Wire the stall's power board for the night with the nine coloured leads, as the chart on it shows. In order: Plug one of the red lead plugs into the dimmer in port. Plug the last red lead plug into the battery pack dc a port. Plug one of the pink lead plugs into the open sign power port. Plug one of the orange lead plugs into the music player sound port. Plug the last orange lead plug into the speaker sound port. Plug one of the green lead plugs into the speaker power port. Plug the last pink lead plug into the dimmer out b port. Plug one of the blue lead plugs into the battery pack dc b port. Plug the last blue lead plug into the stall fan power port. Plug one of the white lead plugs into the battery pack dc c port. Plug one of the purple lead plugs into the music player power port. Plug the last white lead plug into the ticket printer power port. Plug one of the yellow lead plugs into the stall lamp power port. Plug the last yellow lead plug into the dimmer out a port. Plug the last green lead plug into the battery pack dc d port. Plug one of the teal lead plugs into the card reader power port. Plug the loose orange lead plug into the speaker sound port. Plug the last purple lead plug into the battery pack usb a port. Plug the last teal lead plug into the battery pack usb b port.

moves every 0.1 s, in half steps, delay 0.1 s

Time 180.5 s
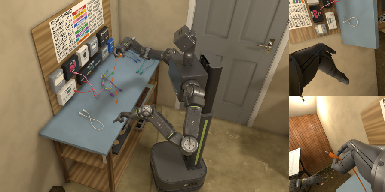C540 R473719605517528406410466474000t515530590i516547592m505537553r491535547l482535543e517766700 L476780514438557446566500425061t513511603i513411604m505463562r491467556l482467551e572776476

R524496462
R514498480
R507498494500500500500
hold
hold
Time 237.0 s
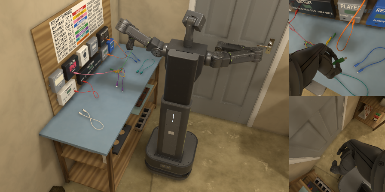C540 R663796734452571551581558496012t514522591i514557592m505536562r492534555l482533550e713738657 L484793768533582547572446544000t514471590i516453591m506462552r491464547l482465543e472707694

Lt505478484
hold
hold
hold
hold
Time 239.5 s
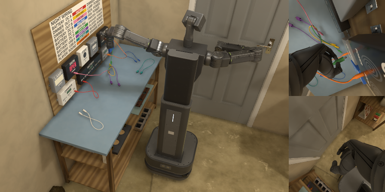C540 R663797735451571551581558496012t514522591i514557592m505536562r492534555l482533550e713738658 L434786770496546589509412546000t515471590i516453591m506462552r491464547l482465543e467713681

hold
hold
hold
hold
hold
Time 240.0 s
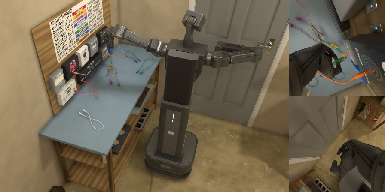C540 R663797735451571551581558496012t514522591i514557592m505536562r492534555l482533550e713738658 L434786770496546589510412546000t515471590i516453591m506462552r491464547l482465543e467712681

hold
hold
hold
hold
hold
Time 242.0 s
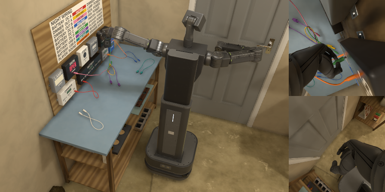C540 R663797735451571551581558496012t514522591i514557592m505536562r492534555l482533550e713738658 L428786773496546589509412546000t515470590i516453591m506462552r491464547l482465543e465717683

L486500501
L484498502
L480498503
L480498503
L480498503t505479486
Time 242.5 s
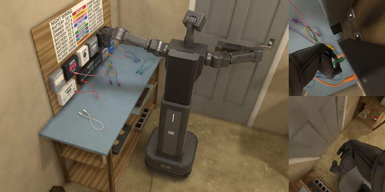C540 R664797735451571551581559496012t514522591i514557592m505536562r492534555l482533550e713738658 L427786773496546589509412546000t514470589i515453591m506462552r491464547l482465543e465719684

L480500503
L486500503
L492498500500500502500
L498498498
L502498498
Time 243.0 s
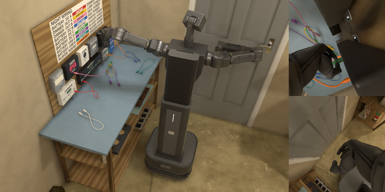C540 R664797735451571551581558496012t514522591i514557592m505536562r492534555l482533550e713738658 L426786773496546589509412546000t513470589i515452591m506462552r491464547l482465543e465719685

L505498497
hold
L503498497
hold
hold
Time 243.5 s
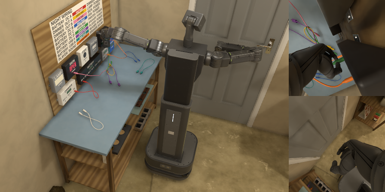C540 R663797735451571551581558496012t514522591i514557592m505536562r492534555l482533550e713738658 L426786773495546589510412546000t515471590i516453591m506462552r491464547l482465543e465718684

hold
hold
L503498497
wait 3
Lt504483490i504517488
Lt501494497i501507497
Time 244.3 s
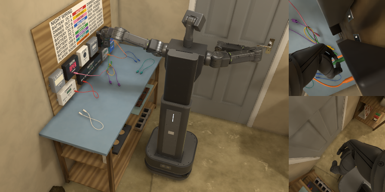C540 R663797735451571551581558496012t514522591i514557592m505536562r492534555l482533550e713738658 L426786773496546589510412546000t515471590i516453591m506462552r491464547l482465543e465718684

Lt500501500i500499500
Lt500501500
Lt500502500i500498500
Lt500502500i500498500
Lt499506500i499494500m500500502r500501501l500501501
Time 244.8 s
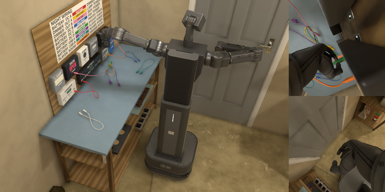C540 R663797735451571551581558496012t514522591i514557592m505536562r492534555l482533550e713738658 L426786773496546589510412546004t515473590i515450592m506462552r491464547l482465543e465718684

Lt499510500i499487499m500501505l500500502
Li498488499m500501507r500502505l500502504
Li499493500m500501506r500501504l500501502
Lm500500505l501502503
Li500501500r500500502l501501503
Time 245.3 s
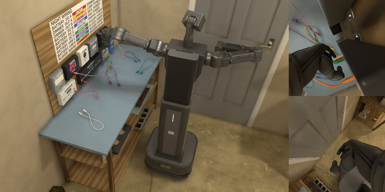C540 R663797735451571551581558496012t514522591i514557592m505536562r492534555l482533550e713738658 L426786773495546589510412546020t514483590i514438591m506464559r491466551l481467546e465718684

Lt500500501
Lm500500501r500500502
Lr500500502l500500501
L505496495
L507496494r500500502
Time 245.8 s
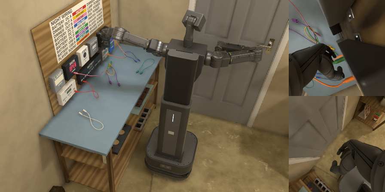C540 R663797735451571551581558496012t514522591i514557592m505536562r492534555l482533550e713738658 L426786773495546589509412546019t514483591i514439591m506464562r491466554l482468549e465718684

L512496489
L517494484
L523492474
L526488463
L530484452500502500500t500496499i501503499r500500499
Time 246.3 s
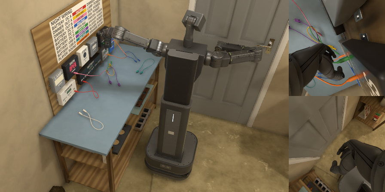C540 R663797735451571551581558496012t514522591i514557592m505536562r492534555l482533550e713738658 L429785770495546589510412546019t514483591i514439591m506464562r491466556l482468550e466715682

L534480443498506500500t500498499i500502500r501500500
L538478444496516501500t500495499i501504499r500500499
L544480449493526504500t501488496i502511496m500500498r500500498l501499499
L549484462491542506500t500499500i500502500m499500500r499500500l500499500
L554490475488554509500t501493498i501507498m500500499r500500499l500499499
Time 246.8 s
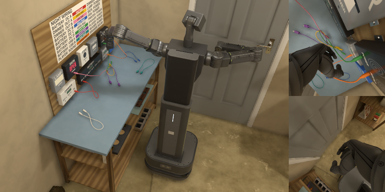C540 R663797735451571551581558496012t514522591i514557592m505536562r492534555l482533550e713738658 L437782759503548588516413547007t515475588i515447589m506464561r492466554l482467549e468708672

L557496491488568509500t499506502i498494503m500500501r500500501l500500501
L558500503488576511500i499495502r500500501
L559504507490582510500
L559504509492584510500
L561506509496586509500
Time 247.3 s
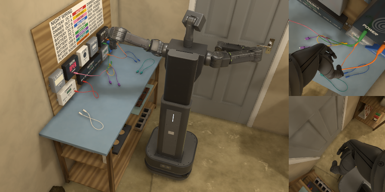C540 R663797735451571551581558496012t514522591i514557592m505536562r492534555l482533550e713738658 L450782758541557572545419538014t514479590i514442591m505464562r491466555l482467550e467711668

L563506508500586508500
L567508505504586507500
L567510505508584506500
L569512505510584506500
L568514503513584505500
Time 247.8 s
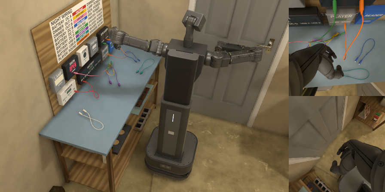C540 R663797735451571551581558496012t514522591i514557592m505536562r492534555l482533550e713738658 L465784758572560536563423502014t514480590i514442592m505464562r491466555l482467550e464718671

L568516503515584505500
L568518503519582502500
L566520503521582501500
L566522503522582499500
L564522502524582499500
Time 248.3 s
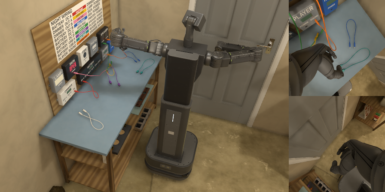C540 R663797735451571551581558496012t514522591i514557592m505536562r492534555l482533550e713738658 L480788758580560495552427456014t514480590i514441592m505464562r491466555l482467550e463725675

L562522502526580498500
L560524503528580496500
L558524503530580495500
L554522504530578495500
L550520503530574495500
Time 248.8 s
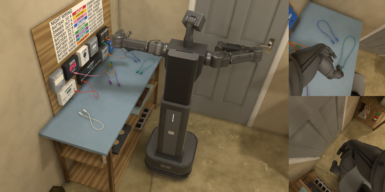C540 R663797735451571551581558496012t514522591i514557592m505536562r492534555l482533550e713738658 L492794758568562462513438422014t514480590i514441592m505464562r491466555l482467550e462731683

L542516503527566494500
L533514503525556494500
L525508501519540496500
L516504500514528497500
L510502498
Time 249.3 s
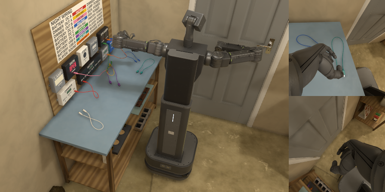C540 R663797735451571551581558496012t514522591i514557592m505536562r492534555l482533550e713738658 L499797758551568448476454415014t514480590i514441592m505464562r491466555l482467550e463736690

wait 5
L500498498
hold
hold
L500498498
hold
hold
hold
B499500503
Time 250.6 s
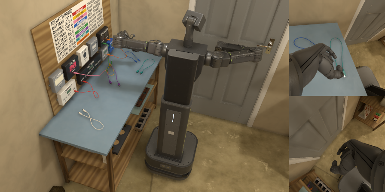C540 R663797735451571551581558496012t514522591i514557592m505536562r492534555l482533550e713738658 L500798758550569447472455415014t514480590i514441592m505464562r491466555l482467550e463736691

B498501513
B496501528
B493501542
B491502554
B490502563
